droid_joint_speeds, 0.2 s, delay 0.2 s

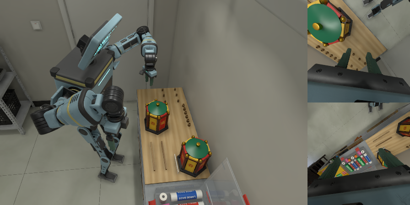R joints 164 52 -132 75 -58 115 -165, 379 -453 592, 0 0 -100, 0 100 0, 110. L joints 123 52 -104 126 107 -86 123, 338 213 331, 0 0 -100, -78 63 0, 44. Torso joints 517. Base. Camera 605 -877 1273, -14 68 -72, 97 24 4

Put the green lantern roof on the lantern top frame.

done
